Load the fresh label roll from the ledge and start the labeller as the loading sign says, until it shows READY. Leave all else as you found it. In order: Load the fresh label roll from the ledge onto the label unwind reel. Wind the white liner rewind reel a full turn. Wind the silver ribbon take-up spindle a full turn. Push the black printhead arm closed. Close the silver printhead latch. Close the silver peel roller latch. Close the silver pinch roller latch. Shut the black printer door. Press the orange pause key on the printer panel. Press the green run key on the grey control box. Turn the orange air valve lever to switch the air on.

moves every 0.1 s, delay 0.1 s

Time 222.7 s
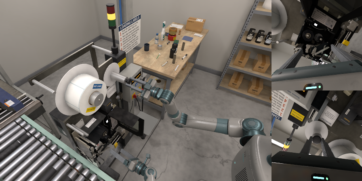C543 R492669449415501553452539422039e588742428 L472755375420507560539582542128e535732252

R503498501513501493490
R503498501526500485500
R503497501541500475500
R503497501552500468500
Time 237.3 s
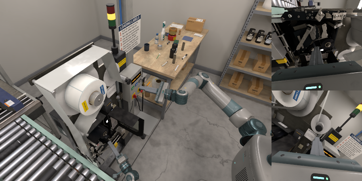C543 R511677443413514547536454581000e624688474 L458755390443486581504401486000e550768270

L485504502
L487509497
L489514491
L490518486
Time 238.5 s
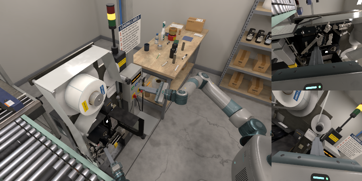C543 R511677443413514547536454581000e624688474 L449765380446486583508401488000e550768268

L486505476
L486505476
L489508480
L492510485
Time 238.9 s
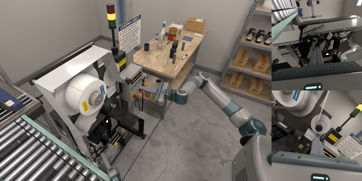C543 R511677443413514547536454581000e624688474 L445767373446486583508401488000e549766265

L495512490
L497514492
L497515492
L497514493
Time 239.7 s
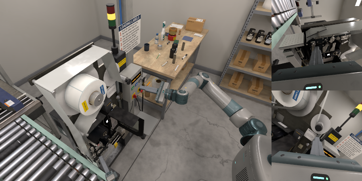C543 R512677444413514547536454581000e624688474 L444770371447484584509401487000e549767268

L501492495
L505480493
L508469492
L511458496498500499500
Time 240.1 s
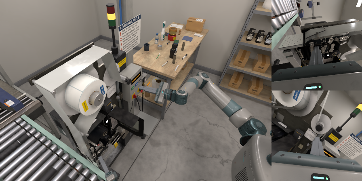C543 R511677443413514547536453581000e624688474 L445764369446486583508401488000e549766262

L508453498497500498500
L503453500495500497500
L498457501495500497500
L493468503495500497500
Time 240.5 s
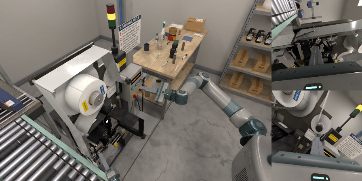C543 R511677443413514547536454581000e624688474 L445749369445492583505400493000e544755253

L490482505
L491497505
L495509502
L498516500
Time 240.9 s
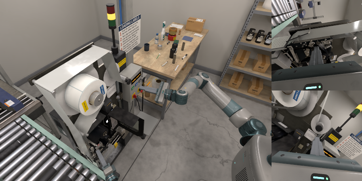C543 R511677443413514547536454581000e624688474 L442749371445495584503400495000e540748254

L500518498
L498516495
L496512492
L495509490
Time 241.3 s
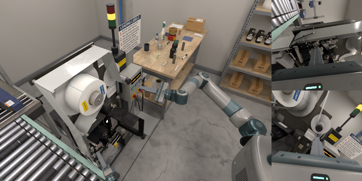C543 R511677443413514547536454581000e624688474 L442753370446494584503400495000e542752256

L494507489
L493507489499499499500
hold
hold
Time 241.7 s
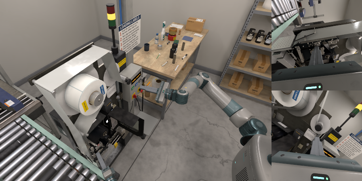C543 R512676444413514547536454581000e624688474 L442754369447494585504400495000e542752256

hold
hold
L494503491
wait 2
L501498497
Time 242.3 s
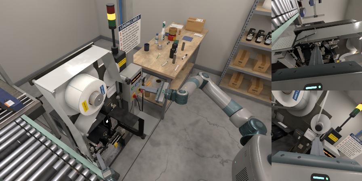C543 R512677444413514547536454581000e624688474 L442755369448494585504400495000e542752256

L508493503
L516482508499498499500
L523470513498499499500
L523460518497500499500
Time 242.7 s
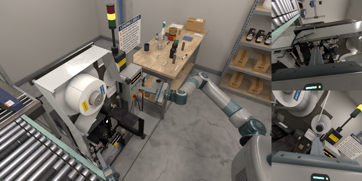C543 R511677442413514547536453581000e624688474 L445751370446496584502400497000e541750252

L518457522497500498500
L508463522
L499472519498500498500
L491484509
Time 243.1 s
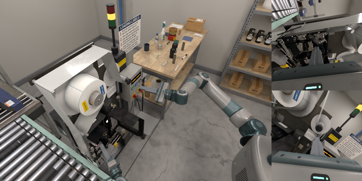C543 R511677443413514547536454581000e624688474 L448738379445500584500400500000e537737253

L487492498
L486498487
L488500483
L489501481
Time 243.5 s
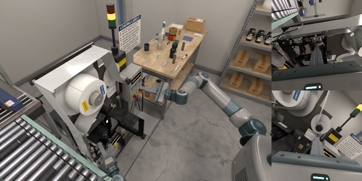C543 R511677443413514547536454581000e624688474 L445738377446501584499400500000e535734254

L490500482
L493500487
hold
L495499492
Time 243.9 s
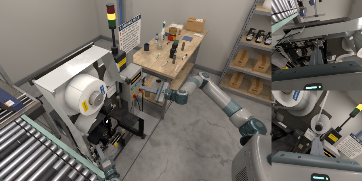C543 R512677444413514547536454581000e624688474 L443738374447500585500400500000e535733252

hold
hold
L502498500
L510497506
L524499505
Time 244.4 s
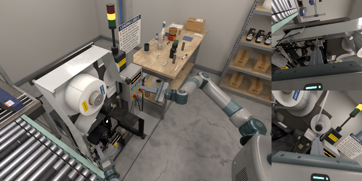C543 R511677444413514547536454581000e624688474 L443738374446501584500400500000e536733252

L539503503500498500500
L552507502500496501500
L560509504500494501500
L565509509500492500500e517542493
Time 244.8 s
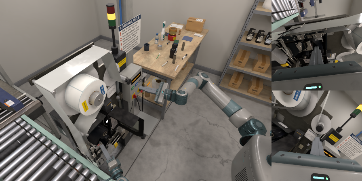C543 R511677443413514547536454581000e624688474 L458740375443500582500400501000e539740246

L566509510500491500500e517543500
L567509511501490500500e517543507
L566509511501490500500e517541512
L566508511501490501500e516539519
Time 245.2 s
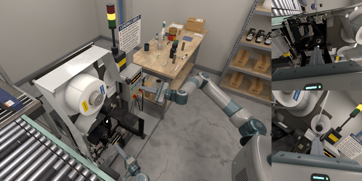C543 R511677443413514547536454581000e624688474 L480743379434501575500400501000e544754246

L566508512500490500500
L564508516500490500500
L562508520500491500500
L558506527501491500500
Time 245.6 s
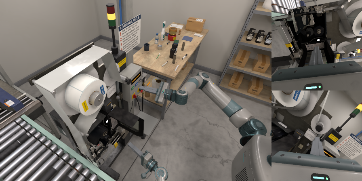C543 R511677443413514547536454581000e624688474 L499746383427501568500400501000e550766256

L554504533500492501500
L551502541500492500500
L547501546500493500500e521520573
L545500550501493500500e523514576
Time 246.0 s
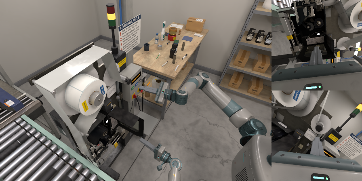C543 R511677443413514547536454581000e624688474 L518748397420500560500400501000e556776278

L542499551500493500500
L532499549500494500500
L519498544500495500500
L495499535
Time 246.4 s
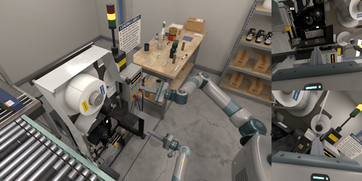C543 R512677444413514547536454581000e624688474 L529748414416500554500400500000e564778301

L476499525500498500500
L463499505
L461499485e482490480
L465498464e479494460
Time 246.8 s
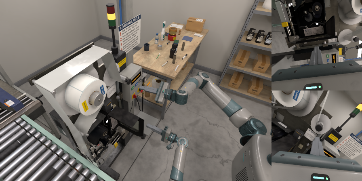C543 R511677443413514547536454581000e624688474 L521748419415500552500400501000e563775304

R501499497 L471498450e480497449
R499504496498500500500 L472498442e482499442
R495512494495499501500 L473498440e485499440
R488526491490499502500 L470499442e486496440
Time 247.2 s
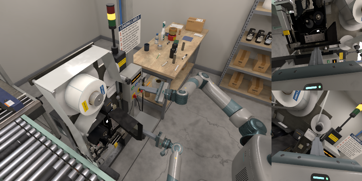C543 R511677443413514546536455582000e623689474 L511748404415500553500400501000e556774286

R483539487485499503500 L466499445e488493441
R478550484482498503500 L461499449e489489444
R476555482480498503500 L457498452e490486448
R475558481479498503500 L452498456e490484453
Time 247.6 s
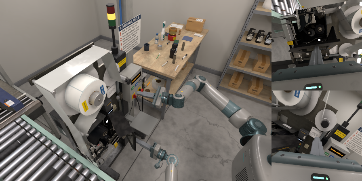C543 R505690439411519542536470588000e619698472 L500748386415501553500400501000e553771267

R474558481480498504500 L449498461e491483459
R473558483482498504500 L446499465e491482466
R472557485486498503500 L444499470e491481473
R471556487490497502500 L442499476
